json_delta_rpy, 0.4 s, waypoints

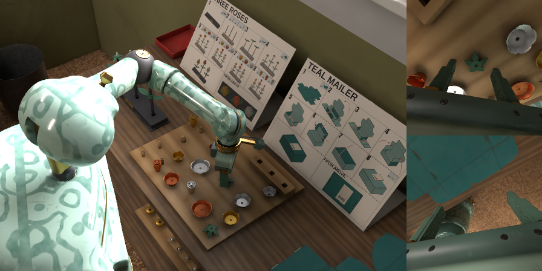R 521 -355 226, 0 0 -100, 0 -100 0, 110. L 475 242 52, 1 1 -100, -54 -84 -1, 62. Base. Camera 162 -558 1127, 20 65 -73, 95 -30 -1

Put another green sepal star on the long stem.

{"right": {"position": {"x": 0.1, "y": 0.1, "z": 0.0}}, "left": {"position": {"x": 0.1, "y": -0.1, "z": -27.9}, "rotation": {"roll": 0.0, "pitch": -0.1, "yaw": 0.0}}, "base": {"forward": 0.0, "left": 0.1, "turn_left": 0.0}}
